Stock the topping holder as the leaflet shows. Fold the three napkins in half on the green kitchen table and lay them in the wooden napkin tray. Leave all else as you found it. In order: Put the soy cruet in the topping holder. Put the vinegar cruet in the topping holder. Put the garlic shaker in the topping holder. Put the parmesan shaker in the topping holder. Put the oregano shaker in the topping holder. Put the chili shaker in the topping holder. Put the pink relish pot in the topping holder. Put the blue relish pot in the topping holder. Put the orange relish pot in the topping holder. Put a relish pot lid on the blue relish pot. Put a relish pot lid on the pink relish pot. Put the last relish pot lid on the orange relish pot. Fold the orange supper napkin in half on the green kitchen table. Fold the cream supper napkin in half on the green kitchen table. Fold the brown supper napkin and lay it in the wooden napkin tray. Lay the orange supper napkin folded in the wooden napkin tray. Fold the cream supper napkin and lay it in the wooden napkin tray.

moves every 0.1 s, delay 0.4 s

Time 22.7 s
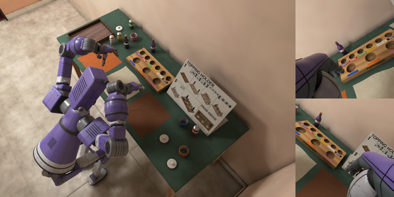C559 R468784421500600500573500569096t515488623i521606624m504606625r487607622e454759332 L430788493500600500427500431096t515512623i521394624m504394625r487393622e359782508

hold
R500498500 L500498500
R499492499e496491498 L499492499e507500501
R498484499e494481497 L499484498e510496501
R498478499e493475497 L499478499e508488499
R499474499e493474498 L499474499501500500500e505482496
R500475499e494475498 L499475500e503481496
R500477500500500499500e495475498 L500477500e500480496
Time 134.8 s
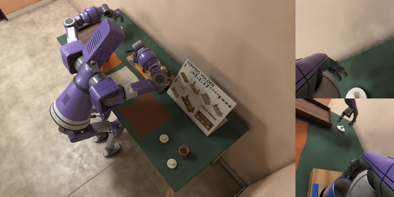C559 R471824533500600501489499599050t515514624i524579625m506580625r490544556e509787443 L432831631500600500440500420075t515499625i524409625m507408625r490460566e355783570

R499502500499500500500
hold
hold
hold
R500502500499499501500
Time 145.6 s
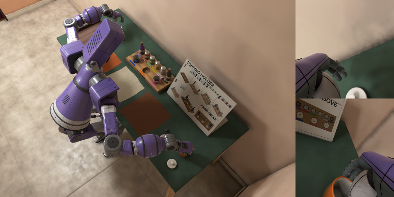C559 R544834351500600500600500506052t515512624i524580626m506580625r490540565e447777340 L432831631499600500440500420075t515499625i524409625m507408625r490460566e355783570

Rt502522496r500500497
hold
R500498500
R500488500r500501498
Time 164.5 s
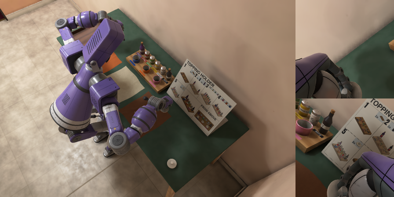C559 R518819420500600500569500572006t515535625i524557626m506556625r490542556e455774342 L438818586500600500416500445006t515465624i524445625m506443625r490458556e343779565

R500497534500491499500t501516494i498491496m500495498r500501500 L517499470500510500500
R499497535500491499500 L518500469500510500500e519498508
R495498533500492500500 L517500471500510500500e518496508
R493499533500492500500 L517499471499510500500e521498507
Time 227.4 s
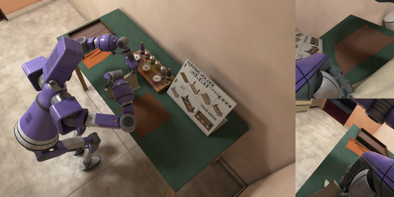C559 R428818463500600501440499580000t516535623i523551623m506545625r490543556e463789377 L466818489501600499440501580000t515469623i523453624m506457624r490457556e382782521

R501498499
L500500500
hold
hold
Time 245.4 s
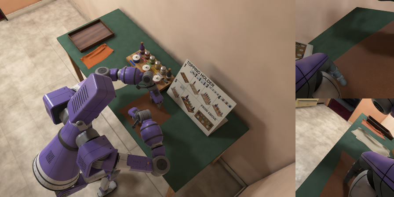C559 R467842408500600501440499580034t515511625i515576626m506543575r490540566e505802320 L505842435500600499440501580031t515488625i515427626m506456574r490460566e420795465

Ri500491499 Li500506500
Ri501490499 Li500507500
Ri501489499 Li501508500
Li501509499
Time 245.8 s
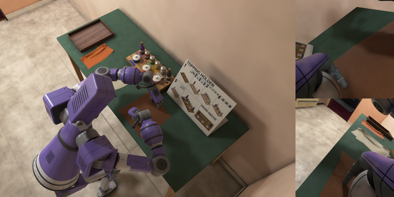C559 R467842409499600501440499580032t515511625i515573626m506543575r490540566e505802320 L505842435500600499440501580028t515488625i515433626m506456574r490460566e420795465

Ri501492499 Lt500496499i501506498
Ri501491499 Lt500491499i501510497m500500499r500500499
Ri501491499 Lt501487498i502512496m500500497r500500497
Ri501491499
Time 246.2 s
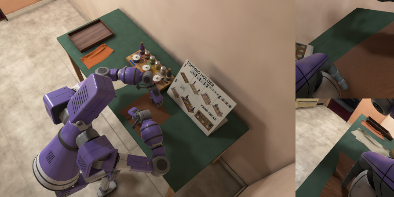C559 R467842409499600502440498580029t515511624i515566626m506543575r490540566e505802320 L505842435501600498440502580025t515487625i515437627m506456574r490460566e420796465

Ri502490499 Lt500490499i501507498m500500497r500500497
Ri502489499 Lt500494500i501504499m500500497r500500497
Ri502488498 Li501504500m500500497r500500497
Ri502487497 Lt500494499i500504499m500500497r500500497
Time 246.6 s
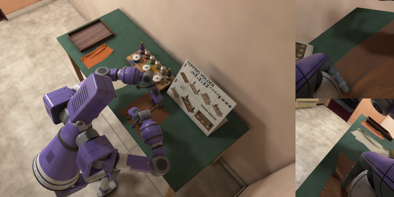C559 R467842409499600502440498580028t515511625i515564627m506543575r490540566e505802320 L505842435501600499440501580015t515481624i517447624m506456573r490460565e420796465

Rt500504500i501492498 Lt500493499i500505499m500500497r500499497
Rt500508499i501491497m500500499r500500499 Lt500494499i500504499m500500497
Rt500512499i501491497m500500497r500500497 Lt500495499i501504499m500500497r500499498
Rt501513499i502491497 Lt500494499i501504499m500500497r500499498
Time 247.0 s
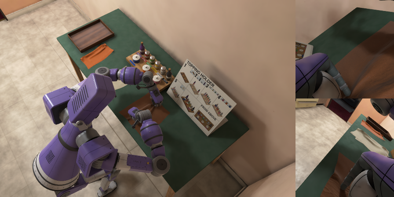C559 R467842409499600502440498580025t515511625i516558627m506543575r490540566e505802320 L505842435501600499440501580004t516474624i518454623m506456569r490460561e420796465

Ri501493498m500500497r500500497 Lm500499498
R500502501t501514498i501494497m500500497r500500497 Lt500492499i500505498m500499498r500499499
Rt501513498m500500497r500500497
Rm500500497r500500497
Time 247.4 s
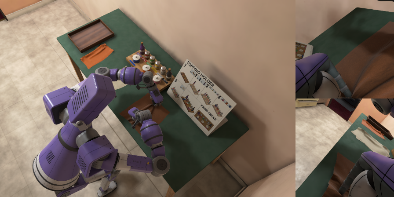C559 R467842408500600501440499580016t515514624i517546624m506543573r490540565e505802320 L505842435500600499440501580000t515470623i518458622m506456565r490459558e420796465

Ri500499500m500500497r500500497 Lt501492498
Rt500508499m500500497
Rt500509499m500500497r500501497
Rm500500497
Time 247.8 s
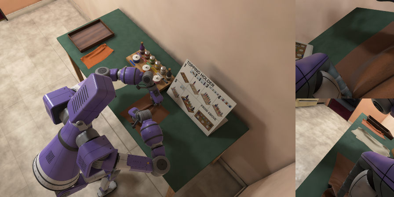C559 R468842408500600501440499580002t516523623i519538621m506544569r490540561e505802320 L505842435500600499440501580000t515469624i518459622m506455563r490457556e420796465

Rt500509499
Rm500501498r500501499
Rt500509498
Rm500501499r500502499
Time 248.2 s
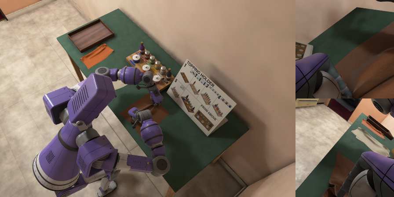C559 R468842408500600501440499580001t515525624i519539621m506544566r490541558e505802320 L505842435500600499440501580000t515468624i518459622m506455563r490457556e420796465

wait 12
R499499501 L500498500
R499495501e502495501 L501495499
R499492502 L501491499
R499490501 L501489498
R498489501 L501489499
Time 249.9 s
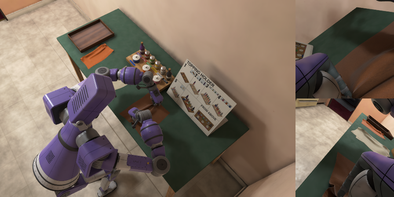C559 R468842408500600501440499580001t515526624i519539621m506545563r490544555e505802320 L505842435500600499440501580000t515468624i518459622m506455563r490457556e420796465

R499490502500499500500 L501490499
R499491502 L501491499
R500492501 L501492499i500501499
L501495499
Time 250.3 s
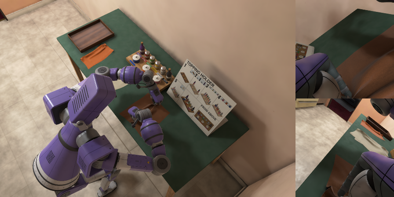C559 R467839409499600501440499580000t515527624i519540622m506545563r490544555e505800321 L505839435501600499440501580000t514468624i518459622m506455563r490457556e420794465

R500498500 Lt501496499i500498501m500499499r499499499
R500500500500500501500 Lt501498500i499495502m500500501r500500501
Lt501499500m500501503r500501502
Lt501499500m500501504r500502503
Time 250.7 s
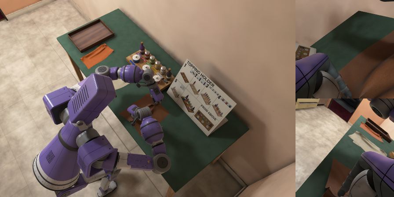C559 R467836410499600501440499580000t515527624i519540622m506545563r490544555e506798322 L506836434501600499440501580000t514468624i518458622m506455563r490457556e421793465

Lt501495499i500502499m500501504r500501503
L500501500t501499500i500497501m500500503r500501503
L500502500t500510501i498481504m500500505r500501504
L499503500t500520501i497465503m500500506r500501505
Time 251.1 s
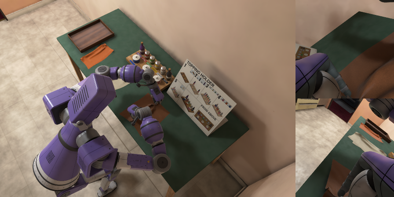C559 R467835409498600501440498580000t515527624i519540622m506545563r490544555e506798322 L506835434501600499440501580000t514468624i518455624m506455564r490457557e421792465

L499504500501500499500t500520500i498467501m500500506r500501505
L499504501t500513500i499478498
L500504501500500500500i500491498
L500504501i500497499
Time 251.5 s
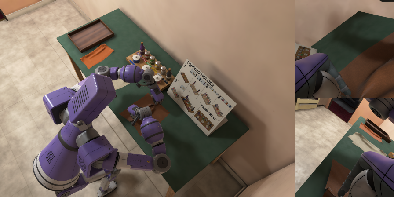C559 R467835409498600501440498580000t515527624i519540622m506545563r490544555e506798322 L506835434501600499440501580006t515472624i517446626m506456570r490459562e421793465

L500504501
L499504501
L499504501
L499504500
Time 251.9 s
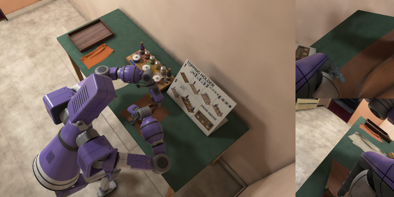C559 R467835409499600501440498580000t515527624i519540622m506545563r490544555e506798322 L506837435501600499440501580037t515489625i515418626m506456574r490460566e421794465

L500504501e498497501
L500504501e498497501
L500503501e499500500
L499504500
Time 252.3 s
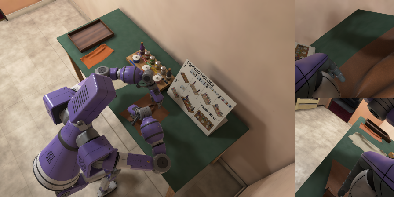C559 R467835409499600501440498580000t515527624i519540622m506545563r490544555e506798322 L505839435501600499440501580038t515489625i515417625m506456574r490460566e420794465

L499503500
hold
L500501500
hold
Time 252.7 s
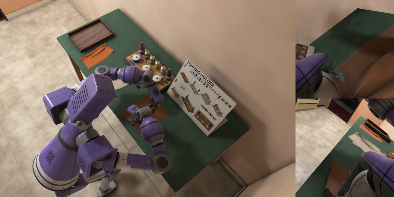C559 R467835409499600501440498580000t515527624i519540622m506545563r490544555e506798322 L505840435501600499440501580038t515489625i515417625m506456574r490460566e420794465

hold
L500501500
L500502500
L500503500
L500502500
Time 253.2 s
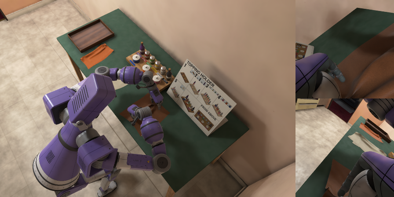C559 R467835409498600501440498580000t515527624i519540622m506545563r490544555e506798322 L505841435501600499440501580038t515489625i515417625m506456574r490460566e420795465

L500502500
L500502500
L500502500
hold
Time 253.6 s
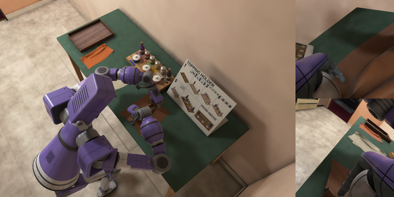C559 R467835409499600501440498580000t515527624i519540622m506545563r490544555e506798322 L505842435501600499440501580038t515489625i515417625m506456574r490460566e420795465

hold
Lt500495500i500505500
hold
Li500505500
Li500505500
Li500505500
Lt501500500i500505500
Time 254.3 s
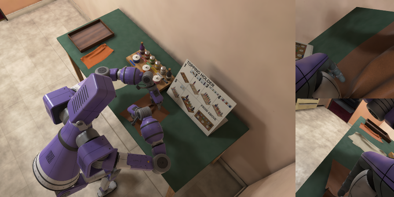C559 R467835409499600501440498580000t515527624i519540622m506545563r490544555e506798322 L505842435501600499440501580037t515489625i515418625m506456574r490460566e420795465

Li500505500
Li500505500
L500502500i500505500
Lt500499500i500505500
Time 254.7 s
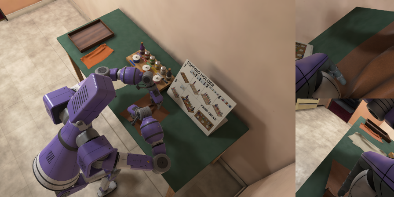C559 R467835409499600501440498580000t515527624i519540622m506545563r490544555e506798322 L505842435501600500440501580033t515488625i515425625m506456574r490460566e420795465

Li500505500
Li500506500
Lt500499500i500507500
Li500508499
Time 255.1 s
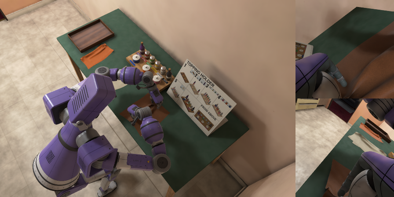C559 R467835409499600501440498580000t515527624i519540622m506545563r490544555e506798322 L505842435501600499440501580031t515489625i515431626m506456574r490460566e420795465

Li501509499
Li501510499
hold
Li501509499
Li501509499
Li501509499
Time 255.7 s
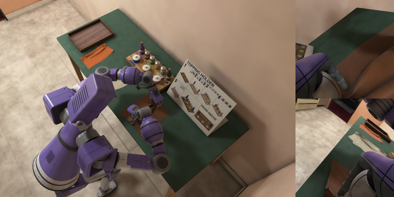C559 R467835409499600501440498580000t515527624i519540622m506545563r490544555e506798322 L505842435501600499440502580028t515489625i515436626m506456574r490460566e420795465

Li502510498
Li502510498
Lt500494500i501507498
Lt501490499i501507497m500500498r500499498
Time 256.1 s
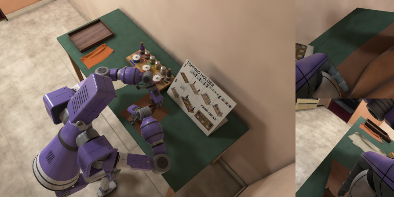C559 R467835409499600501440498580000t515527624i519540622m506545563r490544555e506798322 L505842435502600499440502580025t515489625i515441627m506456574r490460566e420795465

Lt501484498i502510496m500500497r500500497
Lm500500497r500500497
Lt500487498i500503498m500500497r500500497
Lt500491499m500500497r500500497
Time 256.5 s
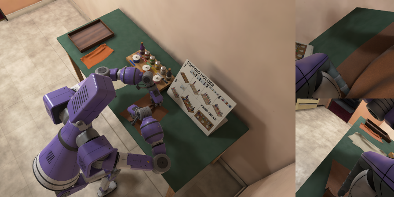C559 R467835409499600501440498580000t515527624i519540622m506545563r490544555e506798322 L505842435501600499440501580017t515487625i517453624m506456574r490460566e420795465

Lt500491499m500500497r500500497
Lt500491499m500500497r500499497
Lt500491498m500500497r500499497
Lm500500497
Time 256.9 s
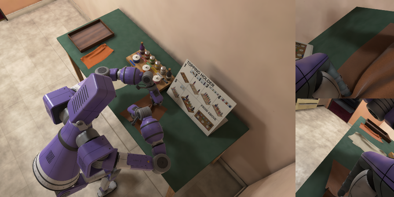C559 R467835410499600501440498580000t515527624i519540622m506545563r490544555e506798322 L505842435501600499440501580003t516477623i519462620m506456571r490460562e420795465

Lt501492499m500500497r500499498
Lm500500497
Lm500499498r500499499
Lr500499499
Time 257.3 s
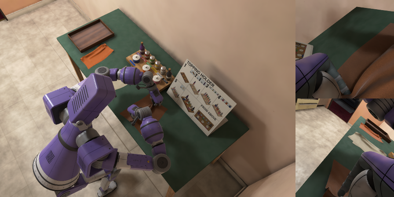C559 R467835409499600501440498580000t515527624i519540622m506545563r490544555e506798322 L505842435501600499440501580002t515474624i519460621m506456566r490459558e420795465

hold
hold
hold
hold
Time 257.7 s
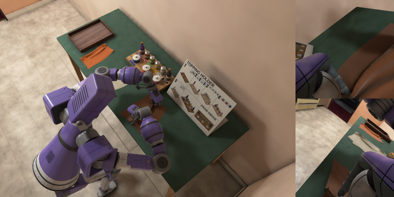C559 R467835409499600501440498580000t515527624i519540622m506545563r490544555e506798322 L505842435501600499440501580002t515474624i518459622m506455563r490457556e420795465

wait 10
R500496500 L501497499
R501492499 L502492497
R501489498500500499500 L502488497
R501489498 L502487497
R501488499 L502486497
R502487498 L503485497
R502487497 L503484497
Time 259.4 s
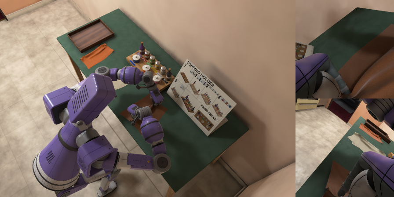C559 R467833409499600501440498580000t515527624i519540622m506545563r490544555e506797322 L505840435501600499440501580001t515473624i518459622m506455563r490457556e420794465

R502487497 L502484496
R503486497 L503483496
R503486496 L504483496
R503486496 L504483496
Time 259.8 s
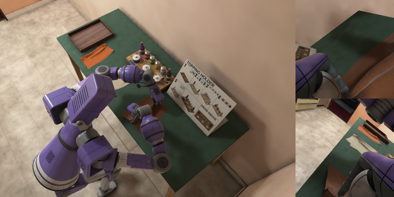C559 R468828408499600501440499580000t515527624i519540622m506545563r490544555e507795321 L506834433501600499440501580001t515473624i518459622m506455563r490457556e422791464

R503486496 L503484495
R504487496 L504485495
R503488495 L504486495e505489497
R503489496500501500500e501491495 L504486495
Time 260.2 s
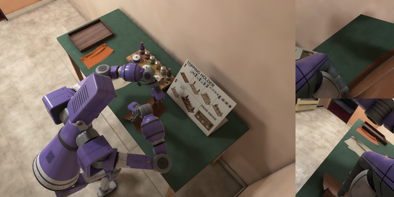C559 R469822407499600501440499580000t515527624i519540622m506545563r490544555e507792320 L508827432501600499440501580001t515473624i518459622m506455563r490457556e424788463

R503489496 L503486495
R503490497 L503488496
R502491497 L503490497
R502495498 L502494498
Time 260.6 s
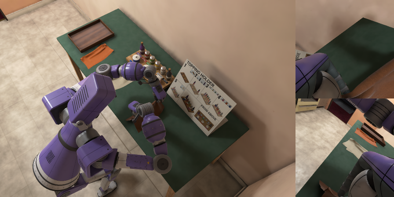C559 R470816405499600501440499580000t515527624i519540622m506545563r490544555e507789319 L509821430501600499440501580001t515473624i518459622m506455563r490457556e426784462

R501498499
hold
hold
hold
